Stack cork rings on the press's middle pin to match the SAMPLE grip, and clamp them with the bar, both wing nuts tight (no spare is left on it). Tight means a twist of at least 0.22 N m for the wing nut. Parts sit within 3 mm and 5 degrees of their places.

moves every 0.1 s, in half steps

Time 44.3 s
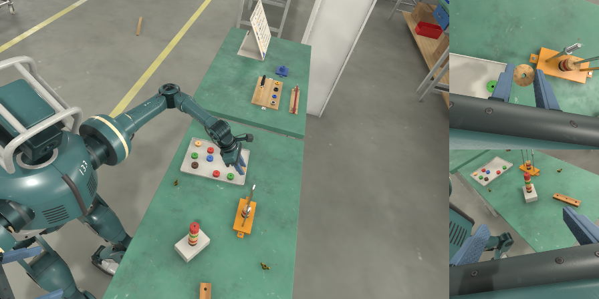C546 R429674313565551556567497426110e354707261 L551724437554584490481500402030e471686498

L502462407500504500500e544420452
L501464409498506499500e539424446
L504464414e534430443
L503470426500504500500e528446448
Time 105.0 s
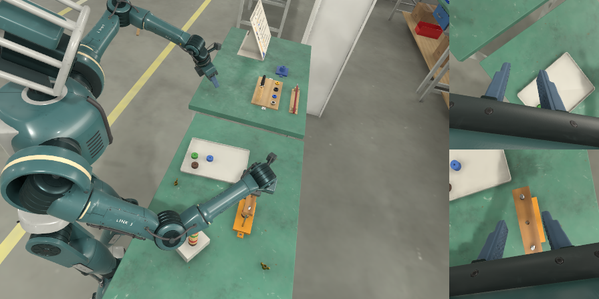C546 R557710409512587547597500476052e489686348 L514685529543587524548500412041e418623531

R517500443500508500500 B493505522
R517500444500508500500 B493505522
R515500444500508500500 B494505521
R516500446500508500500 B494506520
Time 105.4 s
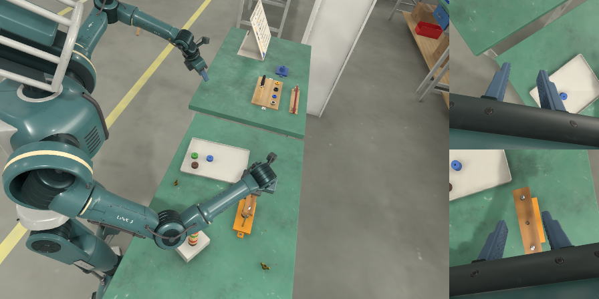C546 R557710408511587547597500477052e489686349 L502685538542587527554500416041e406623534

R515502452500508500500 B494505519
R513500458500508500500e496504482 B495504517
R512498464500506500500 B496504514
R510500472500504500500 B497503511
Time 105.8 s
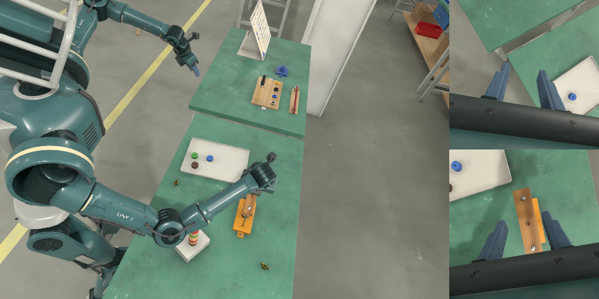C546 R557710409512587547597500476052e488686350 L492685545540587529558500419041e397623536

R505502481 B498502508
R503502488500502500500 B499501504
R502500492
R502500492 B500500501
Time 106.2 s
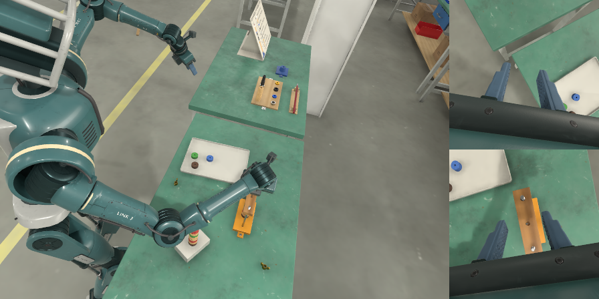C546 R557710409512587547597500476052e488687350 L490685547540587529559500420041e394623536

R501500490500502500500 B500500503
R499500487 B500500505
R500500484500502500500 B500501507
R501500480500504500500 B500501509
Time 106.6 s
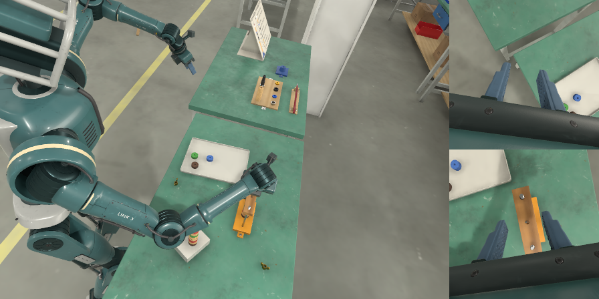C546 R557710408512587547597500477052e488687350 L488685549539587530561500420041e392623536

R500500475500504500500 B500501510
R501500471500504500500 B500501512
R500500467500506500500 B500501513
R501500465500506500500 B500500515
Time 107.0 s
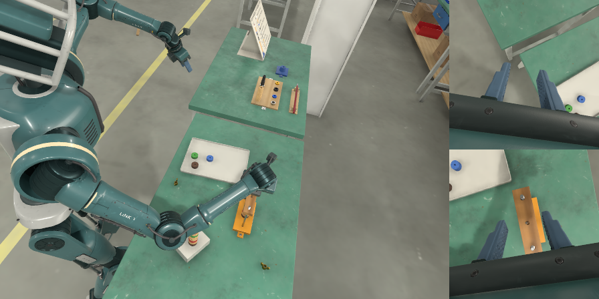C546 R557710408512587547597500476052e489688349 L483685552538587531563500423041e388623537

R500500461500506500500 B500501516
R501500457500508500500 B500501517
R502500455500508500500e490510475 B501501518
R500502452499508502500 B501501520
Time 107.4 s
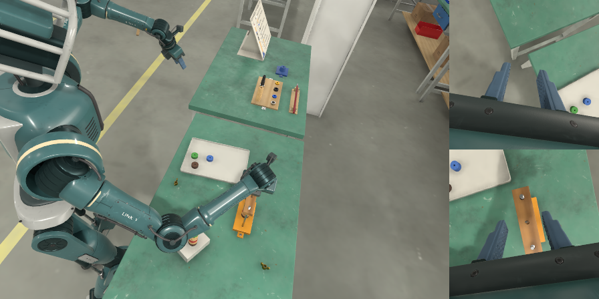C546 R557710408512587547597500476052e490690348 L475685557537587533567500426041e381623537

R501502449499508502500 B500501521
R500500446500508500500 B500501522
R500498446500508500500 B500502522
R502500445500510500500 B501502523
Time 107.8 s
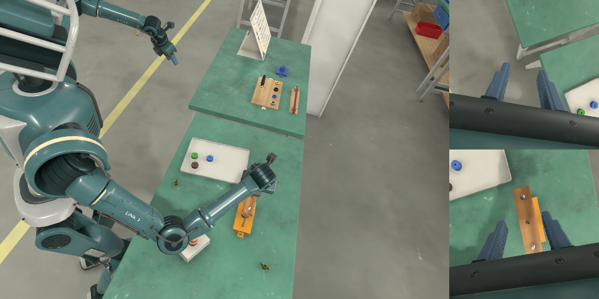C546 R557710408511587547597500476052e491691347 L465685563534587536572500430041e372623537

R501502442500510500500 B501501524
R501500442500508500500 B501501524
R502500438500510500500e485506463 B500502524
R501500440500510500500e483506464 B500502524
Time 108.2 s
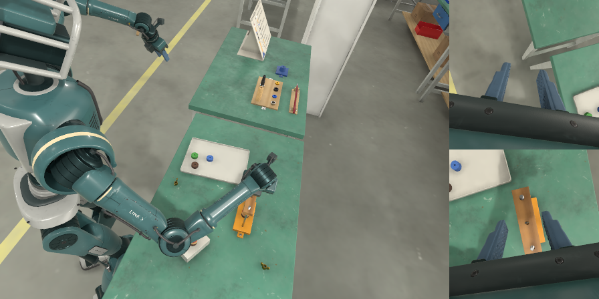C546 R557710408512587547597500476052e492692347 L453685569532587538577500436041e363623536

R499502440500510500500e484504460 B500501524
R501500442500510500500 B501501524
R501502440499510502500 B501501524
R501500442500508500500 B500502524
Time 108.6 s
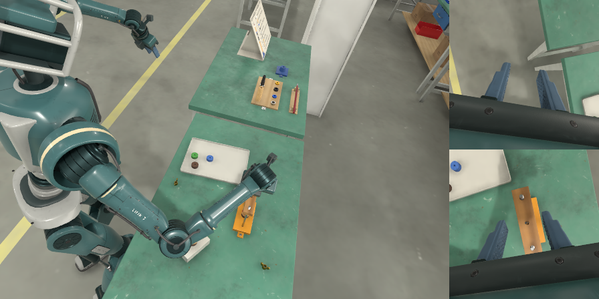C546 R557710408512587547597500476052e493692346 L441685574529587540581500442041e353623534

R500500444500508500500 B500502523
R500500444500508500500 B500501522
R502500447500508500500 B501501522
R501502449500508500500e483502471 B501501521
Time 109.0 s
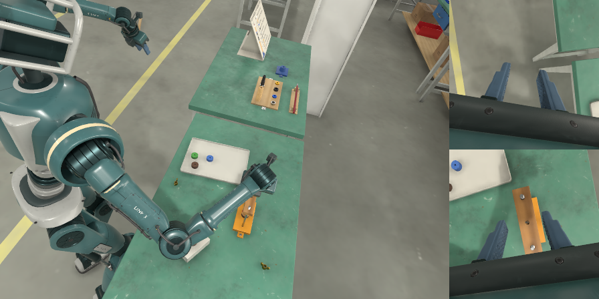C546 R557710408512587548597500477052e493692344 L429685577526587542585500447041e344623532

R500500452499508502500 B500501520
R500500454499508502500 B500501519
R501500457500508500500 B500501517
R503502459498506499500 B501501516
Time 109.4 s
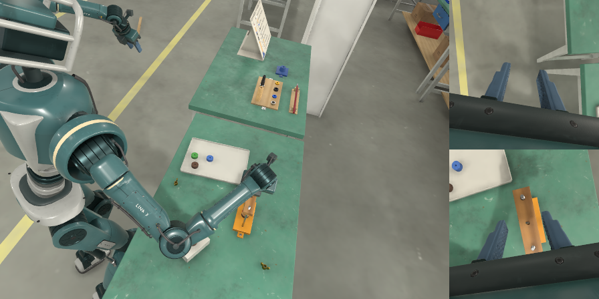C546 R557710408511587548597500476052e493692345 L419685580524587543588500452041e337623529

R501502463498506499500 B500501515
R500500467500506500500 B500501514
R499498471500504500500 B500501512
R500500475500504500500 B501501510
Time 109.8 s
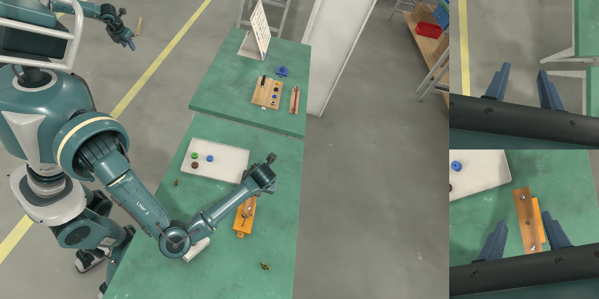C546 R557710409512587547597500477052e493692345 L411685581522587544590500456041e332623528

R501502480500504500500 B500501508
R500502484 B500500507
R499498487500502500500 B500500506
R500500492 B500500504
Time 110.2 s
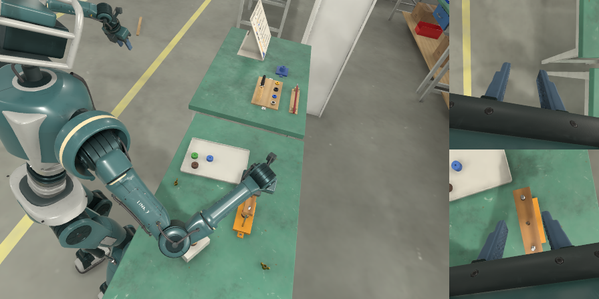C546 R557710409512587547597500477052e493692346 L408685582521587545591500458041e329623526

R501502496
R501500498
hold
hold
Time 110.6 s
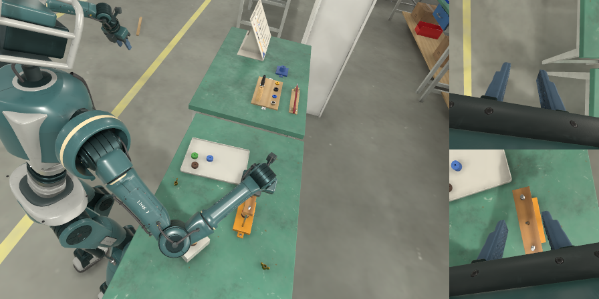C546 R557710409512587547597500477052e493692346 L407685582520587545591500459041e329623526

R498500501500500500484
R479504509496500501500
R456510519493500502500
R434518530491500502500
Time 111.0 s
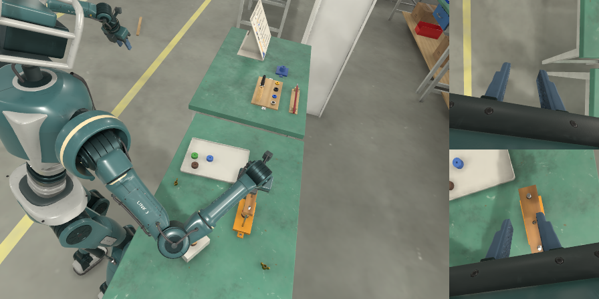C546 R552711411511589545597500477036e492693345 L407685582520587545591500459041e329623526

R420526537489500503500
R414538537484500504500e482522504
R414544537480500505500e487520511
R414548535480500505500e490520514
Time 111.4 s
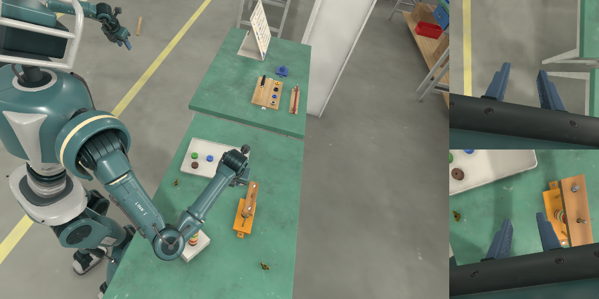C546 R534718419508594534597500477036e488697346 L407685582520587545591500459041e329623526

R416550536482500504500e490520516
R416554536484498504500e489524520
R418552536484498504500e499512518
R418554536482500504500e506508522
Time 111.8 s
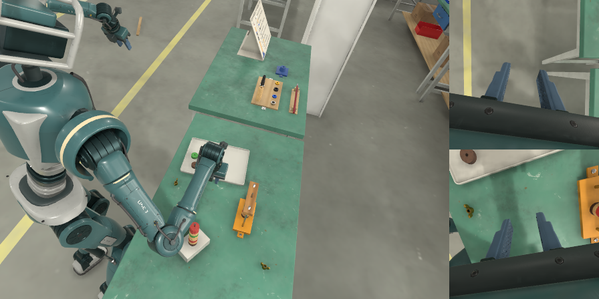C546 R516730427505597522597500477036e486701349 L407685582520587545591500459041e329623526

R418552534482500504500e511506528
R418552534484500504500e509510536
R418552536484500504500e514506541
R418550534484500504500e516504548
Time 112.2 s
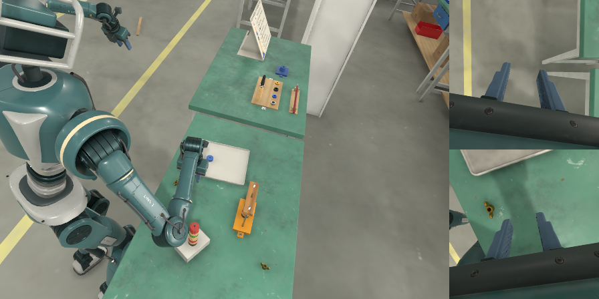C546 R498741435503600509597499477036e489703357 L407685582520587545591500459041e329623526

R423548531486498505500e509508550
R439538525489498503500e507508543
R456526517493500504500e508504533
R479514509e506500516
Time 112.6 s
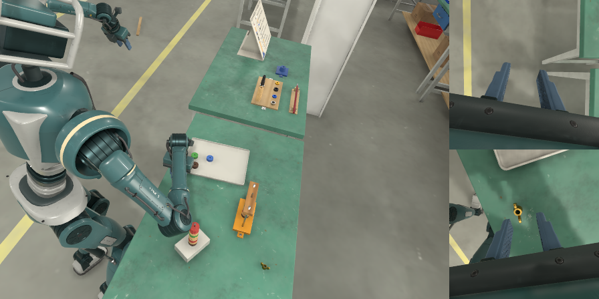C546 R485750441500600500597500477036e491704366 L407686582520587545591500459041e329623526

R493504502499500502500
hold
hold
R497514503500498500493
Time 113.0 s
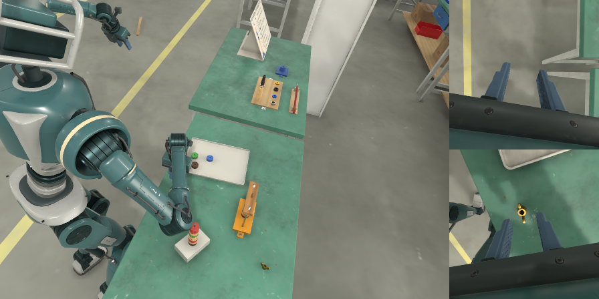C546 R484750441500600500597500477035e491704367 L407685582520587545591500459041e329623526

R495528505
R497532503
R500530500
R500528500
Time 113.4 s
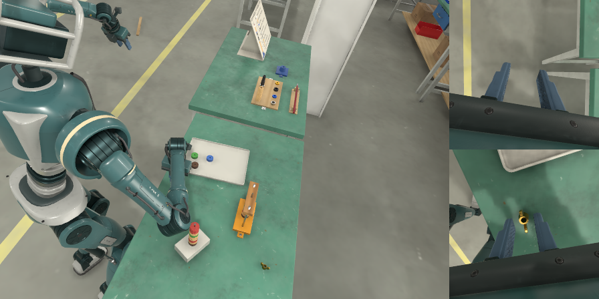C546 R483757441500600500598500478029e490706367 L407685582520587545591500459041e329623526

R500524500
R500516500
hold
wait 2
R500498500500500500471
